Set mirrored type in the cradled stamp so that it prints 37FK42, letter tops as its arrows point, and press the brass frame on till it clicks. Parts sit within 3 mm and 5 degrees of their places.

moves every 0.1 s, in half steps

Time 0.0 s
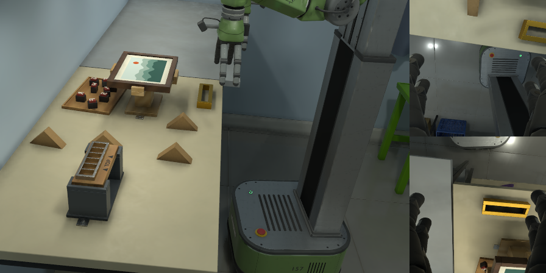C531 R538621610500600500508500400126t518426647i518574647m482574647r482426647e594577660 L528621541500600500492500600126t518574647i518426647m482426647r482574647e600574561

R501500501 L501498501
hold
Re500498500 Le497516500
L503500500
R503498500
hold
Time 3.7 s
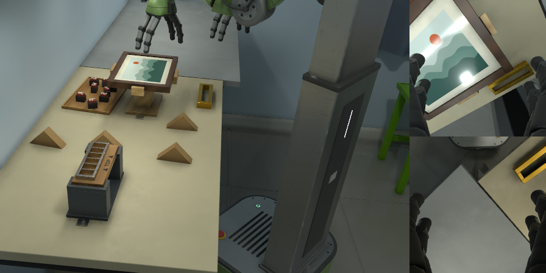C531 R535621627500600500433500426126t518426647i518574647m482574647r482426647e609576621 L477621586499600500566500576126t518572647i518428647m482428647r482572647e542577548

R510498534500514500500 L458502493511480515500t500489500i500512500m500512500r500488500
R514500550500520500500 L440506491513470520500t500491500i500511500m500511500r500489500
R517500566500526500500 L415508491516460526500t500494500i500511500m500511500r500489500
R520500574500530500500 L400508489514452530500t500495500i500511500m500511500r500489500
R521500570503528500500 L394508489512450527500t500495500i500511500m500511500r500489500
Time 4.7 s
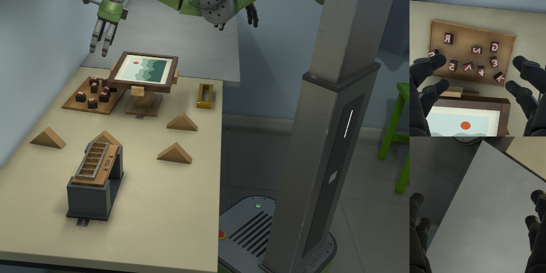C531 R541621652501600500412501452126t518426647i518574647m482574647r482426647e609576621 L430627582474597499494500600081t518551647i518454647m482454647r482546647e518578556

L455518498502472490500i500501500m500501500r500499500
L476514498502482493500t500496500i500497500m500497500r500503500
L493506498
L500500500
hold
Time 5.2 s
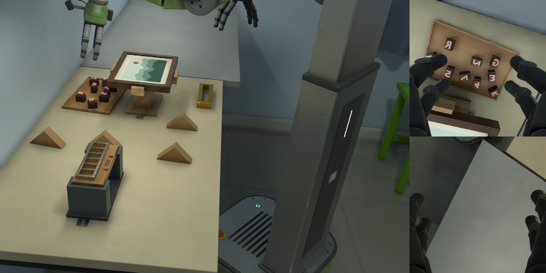C531 R541621652501600500412501452126t518426647i518574647m482574647r482426647e609576620 L423630581480598496480500598077t518547647i518454647m482454647r482546647e508575559

hold
hold
hold
L503498500
L504496499
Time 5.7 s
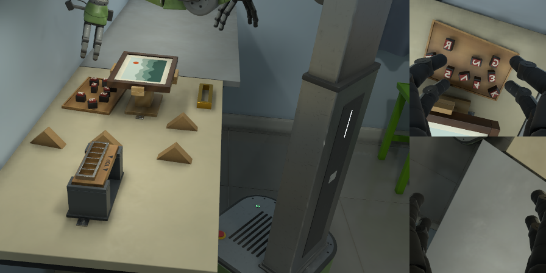C531 R541621652501600500412501452126t518426647i518574647m482574647r482426647e609576621 L423630582480598496480500598077t518547647i518454647m482454647r482546647e508575559

hold
hold
hold
L503500500
R501508499e500514500 L503508500e499514501
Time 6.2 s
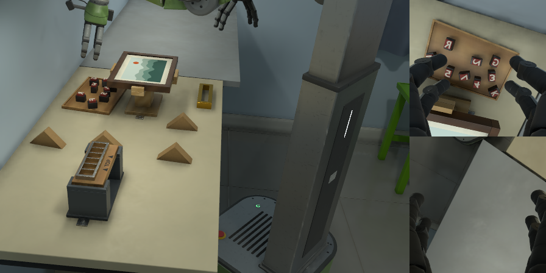C531 R541621652501600500412501452126t518426647i518574647m482574647r482426647e609576621 L423630582480598496480500598077t518547647i518454647m482454647r482546647e509575559

R501522499e500528500 L503522500e499530501
R503538500e500542500 L503536500e499542501
R503548500e500550500 L501546499e499548501
R503556500e500554500 L501556499e499552501
R501556499e500552500 L500554500e499550501
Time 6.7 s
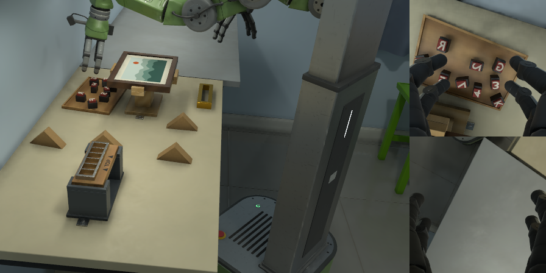C531 R541634652501600500412501452126t518426647i518574647m482574647r482426647e609587620 L423643581480598496480500598077t518547647i518454647m482454647r482546647e508586559

R501550499e500548500 L503550500e500548500
R503544500e500544500 L503542500e500544500
R503536500e500542500 L503534500e499540501
R503526500e499534501 L503522500e499536501
hold
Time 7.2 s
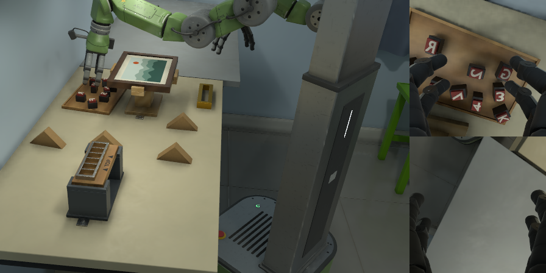C531 R541644652501600500412501452126t518426647i518574647m482574647r482426647e609599620 L423653582480598496480500598077t518547647i518454647m482454647r482546647e509598559

L501500499
hold
hold
hold
L500500500499504501500t500497500i500503500m500503500r500497500
L500502497500510503500t500491500i500508500m500508500r500492500
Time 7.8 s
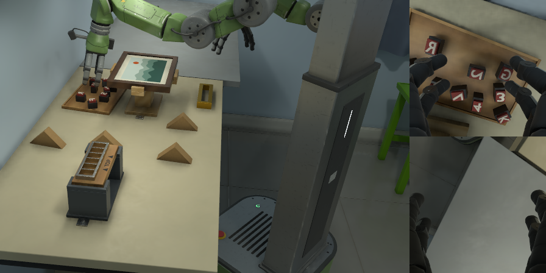C531 R541644652501600500412501452126t518426647i518574647m482574647r482426647e609599621 L423653581480598496481500598076t518546647i518454647m482454647r482546647e509599559

L499502496500514503500t500488500i500511500m500511500r500489500
L497502494498514504500t500499500i500502500m500502500r500498500
L497500494500514506500t500495499i500509499m500509499r500491499
L499502493500516506500i500504500m500504500r500496500
L499502493498516504500t500494499i500506499m500506499r500494499
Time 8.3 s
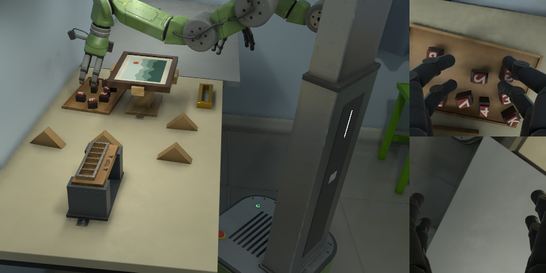C531 R541644652501600500412501452126t518426647i518574647m482574647r482426647e609599621 L422653580475597499494500600055t518536646i518466646m482466646r482534646e510600557

L499502496500516503500t500499500i500501500m500501500r500499500
L499502496501516504500t500499500
L497504494500514506500
L499510496500510503500
L501520499
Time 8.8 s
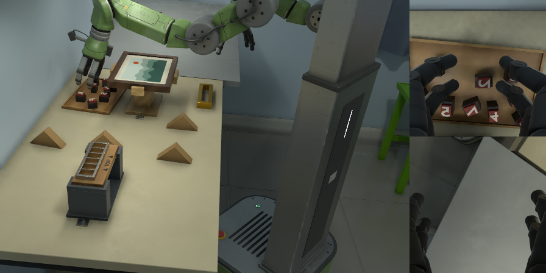C531 R541644652501600500412501452126t518426647i518574647m482574647r482426647e609599621 L421655579472596502508500600051t518534646i518467646m482467646r482533646e512602556

L503522500500500500500
L503518500t500498500i500503500m500503500r500497500
Lt500492500i500508500m500508500r500492500
Lt500489500i500512500m500512500r500488500
L501498499t500489500i500511500m500511500r500489500
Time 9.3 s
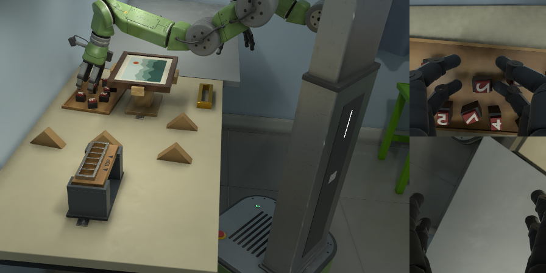C531 R541644652501600500412501452126t518426647i518574647m482574647r482426647e609599621 L421659579473596502508500600038t518527646i518473647m482473647r482527647e512603556

Lt500498500i500504499m500504499r500496499
Lt500494498i500510497m500510497r500490497
Lt500498500i500502500m500502500r500498500
Lt500497499i500505499m500505499r500495499
Lt500495499i500508498m500511497r500489497
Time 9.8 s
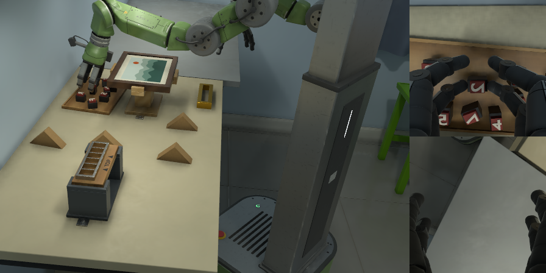C531 R541644652501600500412501452126t518426647i518574647m482574647r482426647e609599621 L421659579473596502508500600022t518520646i518482645m482479646r482521646e512603556

Lt500491497i500513495m500516494r500484494
hold
Li500506498m500515495r500485495
Lt500507503i500488505m500500501r500500501
hold
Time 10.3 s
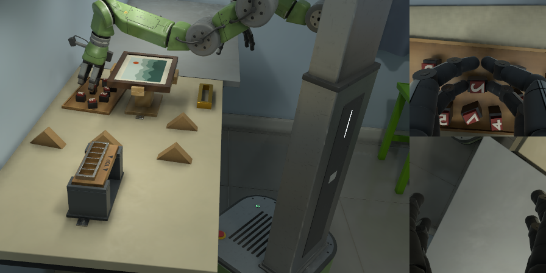C531 R541644652501600500412501452126t518426647i518574647m482574647r482426647e609599621 L421659579473596502508500600004t518512643i518492642m482480646r482520646e512603556

L503496500t500507503m500500501r500500501
L503486500
L500472497m500502500r500498500
L495452486500506500500
L490436468499514499500
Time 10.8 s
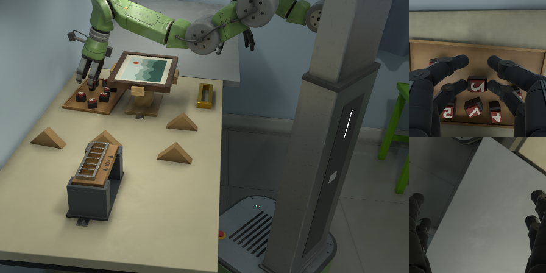C531 R541644652501600500412501452126t518426647i518574647m482574647r482426647e609599621 L420653578472596502509500600022t518519646i518481646m482479647r482521647e511601556

L483442437497526497500m500503499r500497499
L478452409496536496500
L491462394496538496500
L509462389496538496500m500503499r500497499
L528466389496538496500r500496499
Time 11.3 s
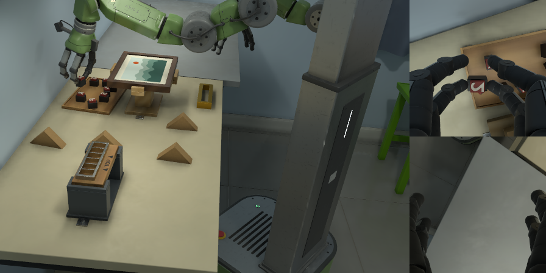C531 R541644651501600500412501452126t518426647i518574647m482574647r482426647e609599621 L418641554477597507539502592022t518519646i518481646m482479647r482521647e507597548

L538466391494536497500m500504499e510500464
L545468393494536497500e511502465
L547468394494536497500
L548470393494534497500r500496499
L547472391493534498500
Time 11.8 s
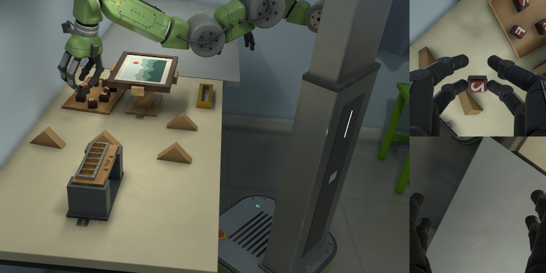C531 R541644651501600500412501452126t518426647i518574647m482574647r482426647e609599621 L429632525482598510568505573022t518519646i518481646m482479647r482521647e511596538

L545476390493536498500m500505499r500495499
L544480388493538498500
L543482387493538498500
L540484387493538498500m500505498
L537490384493538498500r500495498e491478449
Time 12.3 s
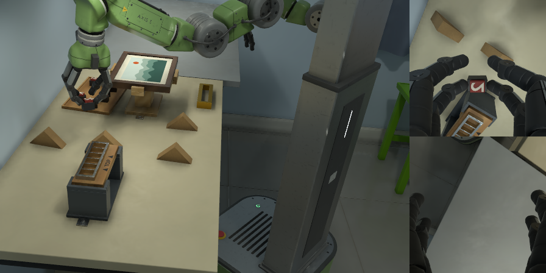C531 R541644651501600500412501452126t518426647i518574647m482574647r482426647e609599621 L440627495487599511589507545022t518519646i518481646m482480647r482520647e510592526

L536494382493538501500e491478446
L534496384493540501500e491482443
L533498382493540501500
L531498384493540501500r500494498
L531498387493538504500m500506498
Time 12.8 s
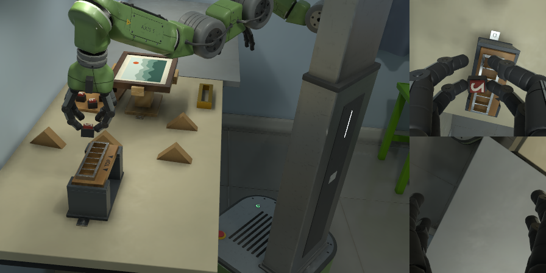C531 R541644651501600500412501452126t518426647i518574647m482574647r482426647e609599621 L449627462490599510599509509022t518519646i518481646m482480647r482520647e507587509

L527500399493534504500
L523504419494528503500
L515510448496518501500
L507514478496508501500
L502510496
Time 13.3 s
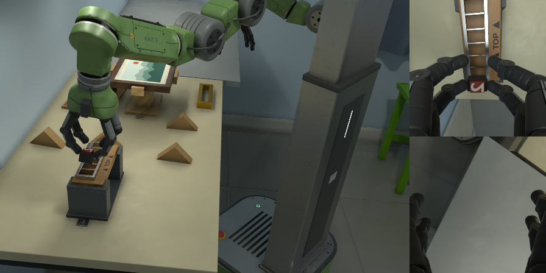C531 R541644651501600500412501452126t518426647i518574647m482574647r482426647e609599621 L454629444490599510598511486022t518519646i518481646m482480647r482520646e506584498

hold
hold
Lm500507498
hold
hold
L497512503500494500500
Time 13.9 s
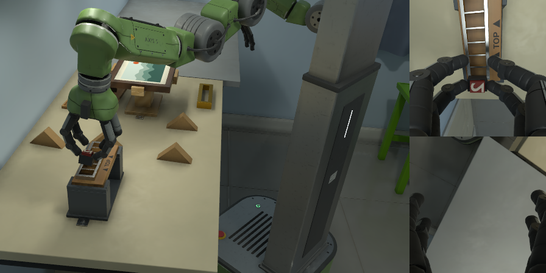C531 R541644651501600500412501452126t518426647i518574647m482574647r482426647e609599621 L454630444490599509598512486022t518519646i518481646m482480647r482520646e506584498

L494526503500490500500r500493499
L496524501m500507499
L499516501
L501508501
L504504502r500493498
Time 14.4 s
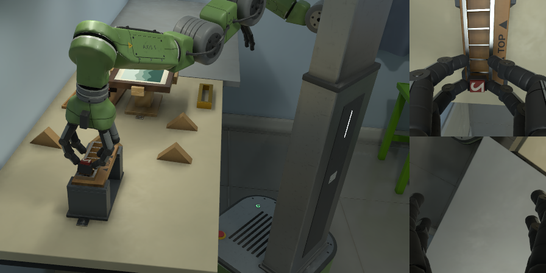C531 R541644651501600500412501452126t518426647i518574647m482574647r482426647e609599621 L453636444489599508599511491022t518519646i518481646m482480647r482520647e506586499

L506500503
L507500505m500508497
L505498506501500499500
L504500504504498496500r500493497
L501500499512498492500
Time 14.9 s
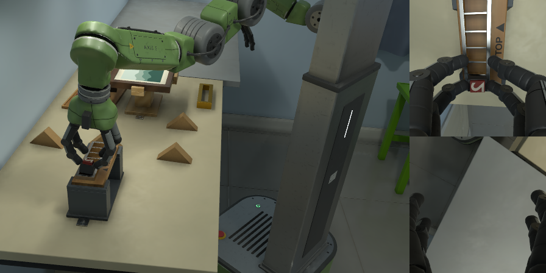C531 R541644651501600500412501452126t518426647i518574647m482574647r482426647e609599621 L454636445491599510599510491022t518519646i518481646m482480647r482520647e506586499

L497502494519498488500
L495502491520498487500
L496502493518500487500
L497502494512500489500
L499502499506500495500
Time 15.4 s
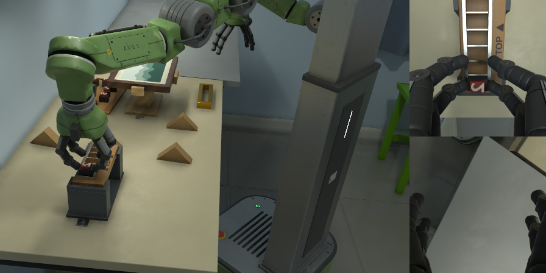C531 R541644651501600500412501452126t518426647i518574647m482574647r482426647e609599621 L453637443502597526600500493022t518519646i518481646m482480647r482520647e499572488

hold
L503498503500500500500r500492497
hold
Lr500492498
hold
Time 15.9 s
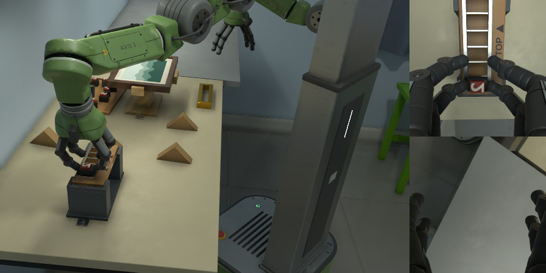C531 R541644651501600500412501452126t518426647i518574647m482574647r482426647e609599621 L453638443503596526600499493022t518519646i518481646m482480647r482520646e498570487

Lt500504500i500496500m500505497r500495498
Lt500509500i500491500m500498498r500501498
Lm500496498r500503498
Li500494500m500495499r500504499
Lm500495500r500505500
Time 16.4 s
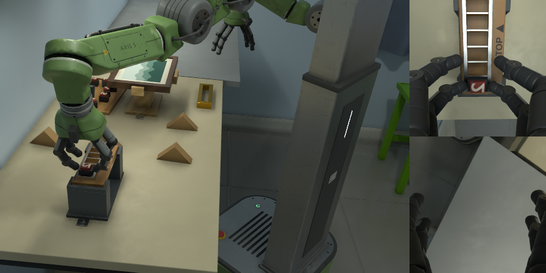C531 R541644651501600500412501452126t518426647i518574647m482574647r482426647e609599621 L453638443503596526600499493039t518528646i518473647m482477645r482523645e498571487

Lm500495501r500505501
L501494501m500496502r500504502
L501484501
L501472507
L497464532499508501500e501520521
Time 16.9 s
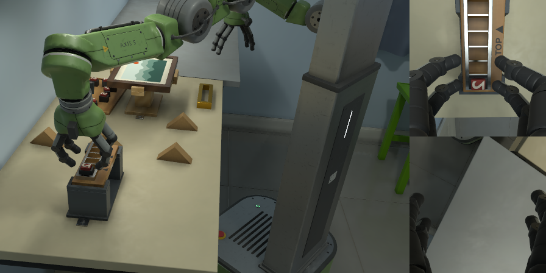C531 R541644651501600500412501452126t518426647i518574647m482574647r482426647e609599621 L452635443503596526600499493040t518528646i518472647m482471647r482528647e498570488

L489462562499516501500t500498500i500503500m500503500r500497500
L481474591497524500500t500496500i500505500m500505500r500495500
L474488614497528500500t500496500m500505500r500495500
L471496625497530500500t500496500i500505500m500505500r500495500
L474496625497532500500t500496500i500504500m500505500r500496500
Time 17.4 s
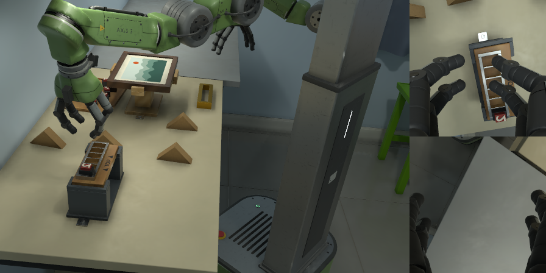C531 R541644652501600500412501452126t518426647i518574647m482574647r482426647e609599621 L446629468507597522596499472031t518524646i518477647m482476647r482523647e499579506

L473496623497532503500t500498500i500503499m500504499r500496499
L474496622497532503500t500494498i500509497m500509497r500490497
L474496622499532501500t500499500i500501500m500502500r500498500
L474496622499532501500t500496499i500506499m500506499r500494499
L474498622499536501500t500501502i500497502m500496502r500504502
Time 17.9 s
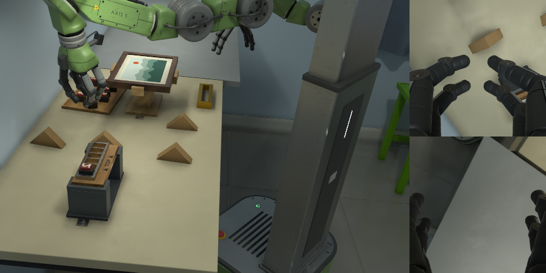C531 R541644651501600500412501452126t518426647i518574647m482574647r482426647e609599621 L439628500511598515584499445021t518519646i518482645m482483646r482516646e500582525

L477500619499538501500t500501501m500497501r500504501
L480500620500540503500
L483502620501542501500
L484504618501546501500
L487506618501550499500
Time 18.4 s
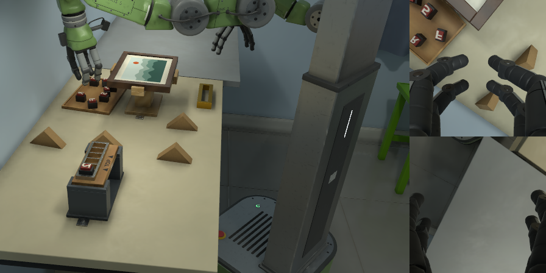C531 R541644651501600500412501452126t518426647i518574647m482574647r482426647e609599621 L433629533514599509556499417024t518520647i518480647m482480647r482520647e499583539

L488506617501552499500
L490508616503554500500
L490510616503554500500
L490510616501554499500
L494516614500554497500
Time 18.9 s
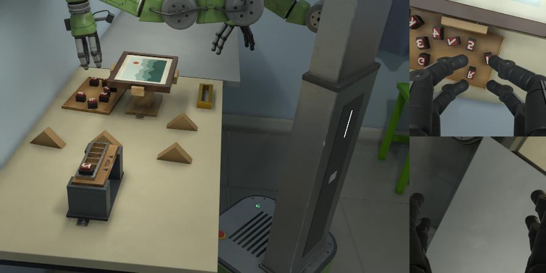C531 R541644651501600500412501452126t518426647i518574647m482574647r482426647e609599621 L429632564518598501508499400024t518520647i518480647m482480647r482520647e493584554

L500522609502554496500
L509526601500552494500
L515532595499550493500
L519536591498548491500
L521538587498548491500
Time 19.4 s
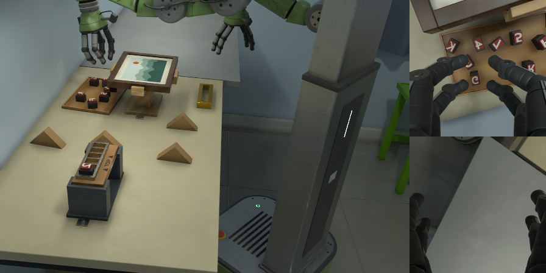C531 R541644652501600500412501452126t518426647i518574647m482574647r482426647e609599621 L431641591523597489460499408024t518520647i518480647m482480647r482520647e488585569

L529536563496546490500
L538534535493542490500
L544532506492538488500
L544526489490534490500
L537520484493526493500
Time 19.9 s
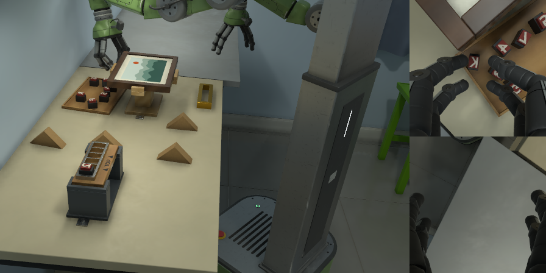C531 R541644652501600500412501452126t518426647i518574647m482574647r482426647e609599620 L440650599526593473429500430024t518520647i518480647m482480647r482520647e491588577

L525512488495516494500
L513504493497508497500
hold
hold
hold
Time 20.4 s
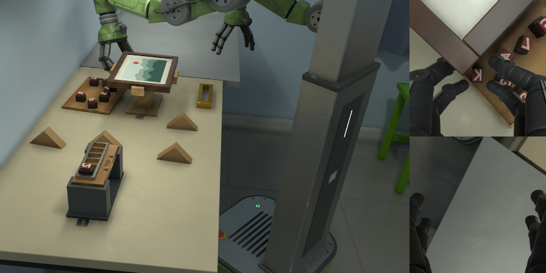C531 R541644652501600500412501452126t518426647i518574647m482574647r482426647e609599621 L444652598526591469423500436024t518520647i518480647m482480647r482520647e493590577

L506504497
L509512495
L510520490
L510522490e506508495
L507522493
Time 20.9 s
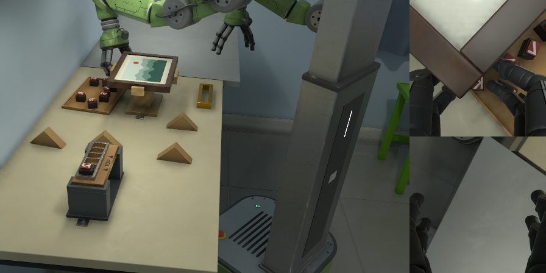C531 R541644652501600500412501452126t518426647i518574647m482574647r482426647e609599620 L445657596526591469423500436024t518520647i518480647m482480647r482520647e495592576

L504516496t500497500i500503500m500503500r500497500
Lt500495500i500505500m500505500r500495500
L504500499t500495500r500495500
Lt500497499i500505499m500505499r500495499
Lt500493497i500511496m500510496r500489496
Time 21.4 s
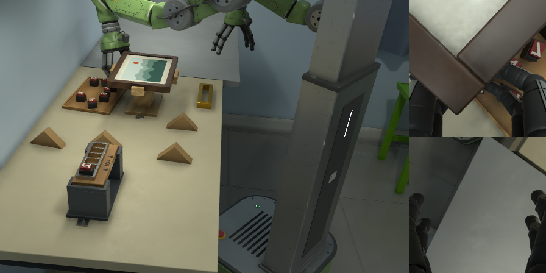C531 R541644652501600500412501452126t518426647i518574647m482574647r482426647e609599620 L446658596526591469423500436013t518514646i518486646m482485647r482516647e495593576

Lt500499500i500501500m500501500r500498500
L501496499t500501501i500498501m500501500
L501486499
L499474501501496501500m500502500
L485466516504482504500r500497499
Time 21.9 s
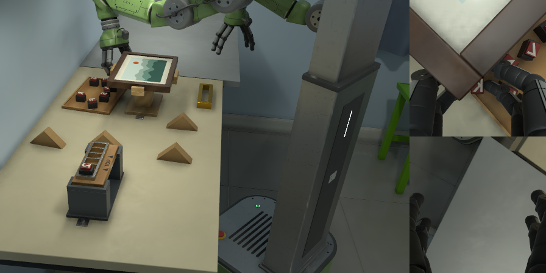C531 R541644652501600500412501452126t518426647i518574647m482574647r482426647e609599620 L445655596526592470425500434012t518514646i518486647m482484647r482516647e495592576

L468462527507466507500
L454458512509446513500m500503499
L450454484511430517500r500497499
L454452444511424517500
L462452412506424516500r500496499
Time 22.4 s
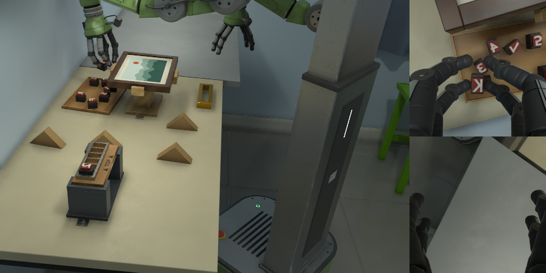C531 R541644652501600500412501452126t518426647i518574647m482574647r482426647e609599620 L432644592524597493474500403012t518514646i518486647m482484647r482516647e489585570

L474456396502420511500m500504499
L483462393501416507500
L493468392498414504500
L498474392499414501500r500496498
L503476388500412500500
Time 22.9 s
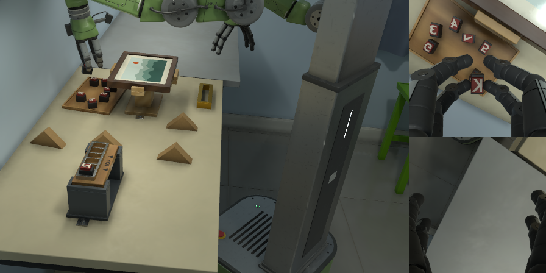C531 R541644652501600500412501452126t518426647i518574647m482574647r482426647e609599620 L428635563517598511551500414012t518514646i518486647m482484647r482515647e494582552

L504476387501414499500m500505498
L509480386501416499500r500496499
L512482383501416501500
L517484383501418504500r500495499
L520486383501420504500
